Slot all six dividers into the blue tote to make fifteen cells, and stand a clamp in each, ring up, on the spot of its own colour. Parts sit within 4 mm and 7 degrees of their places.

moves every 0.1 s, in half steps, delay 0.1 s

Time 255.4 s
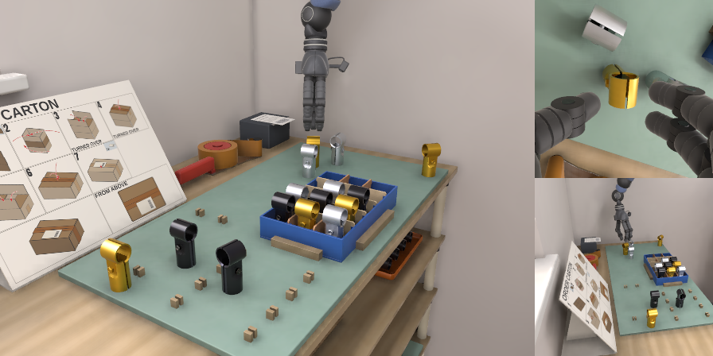C522 R528585555497597476491476403042t500467676i515531678m485532678e562410510

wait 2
R502496496
hold
R500496496
hold
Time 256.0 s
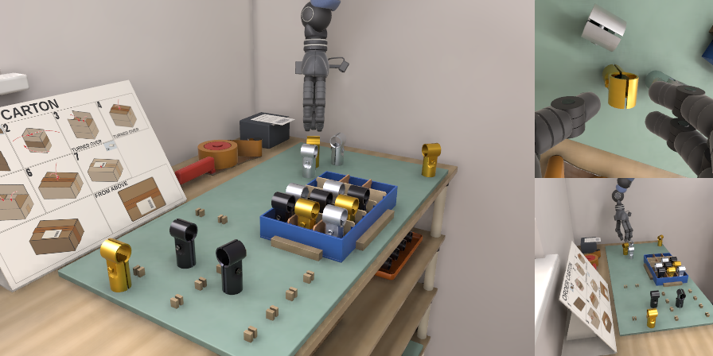C522 R528585554497597476490476403042t500467676i515531678m485532678e562410510

hold
R502518494i500499500m500499500
R501538488500502500500t500503499i500497499m500497499
R501544486t500500501i500499500m500499500
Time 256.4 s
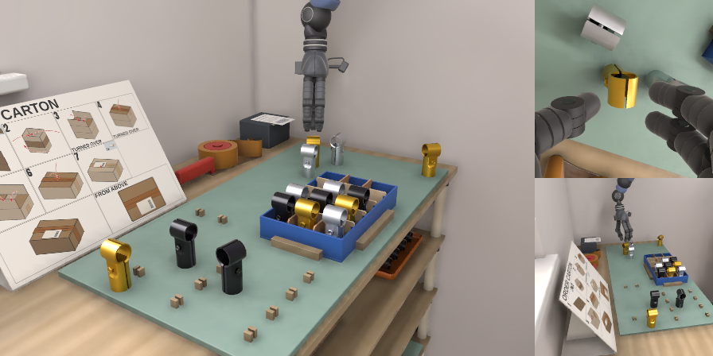C522 R528588554497597476490476403042t500467676i515531678m485531678e561413511

R501534488t500503499i500497499m500497499
R501520492500500500500t500502500i500497500m500497500
R502508494t500505500i500495500m500496500
Rm500496501
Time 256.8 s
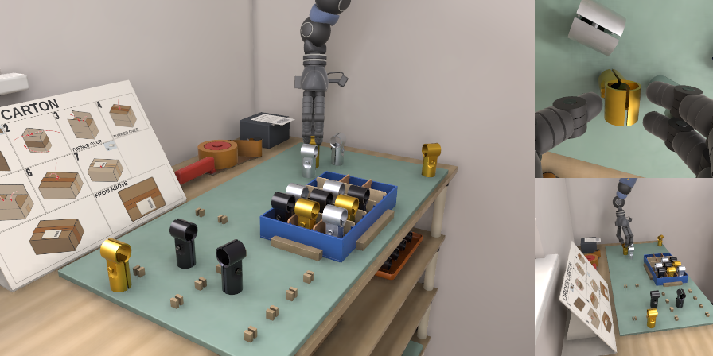C522 R527595552497597476490475404036t500470676i515528678m485528678e560417512

Rt500504500i500496500m500496500
R502498498t500499500i500495500m500495500
Rt500501500i500499500m500499500
Rt500507498i500497499m500496499
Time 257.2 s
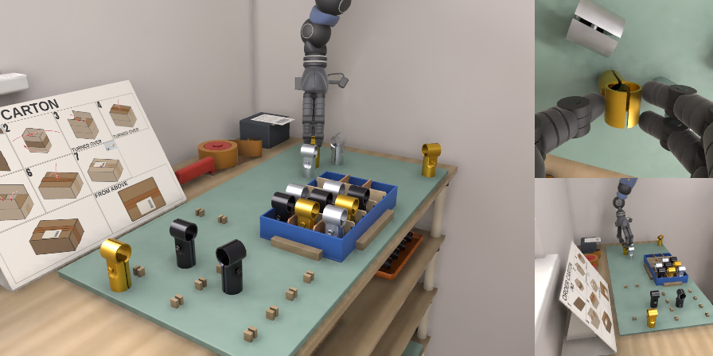C522 R527595552497597476490475404031t500471677i515524678m485524678e560417512

Rt500513496i500494498m500493498
R502494498t500515495i500491497m500490497
R500470496i500490497
R501440492500502500500i500489497m500489497
